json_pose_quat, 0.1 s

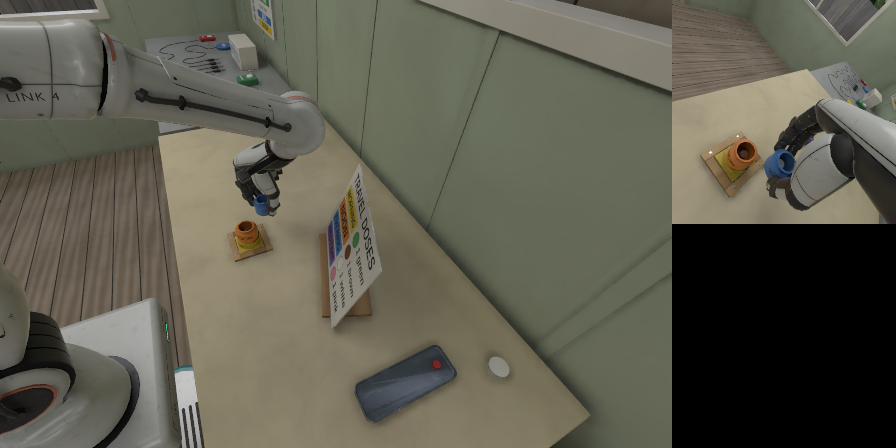R 466 276 111, 3 1 -100, -36 93 0, 39, tips 21 36 176, 33 95 178, 8 97 178, -14 60 80, -31 59 72. Base. Camera 368 -295 625, 32 61 -72, 90 -44 4
{"arm": {"position": [0.466, 0.276, 0.111], "rotation": [0.016, -0.184, 0.983, 0.002], "gripper": 0.039, "thumb": [0.021, 0.036, 0.176], "index": [0.033, 0.095, 0.178], "middle": [0.008, 0.097, 0.178], "ring": [-0.014, 0.060, 0.080], "little": [-0.031, 0.059, 0.072]}, "base": [0.000, 0.000, 0.000]}

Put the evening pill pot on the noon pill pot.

{"arm": {"position": [0.444, 0.266, 0.113], "rotation": [0.001, -0.278, 0.960, -0.002], "gripper": 0.025, "thumb": [0.022, 0.048, 0.174], "index": [0.033, 0.089, 0.177], "middle": [0.009, 0.092, 0.176], "ring": [-0.014, 0.061, 0.079], "little": [-0.030, 0.059, 0.073]}}
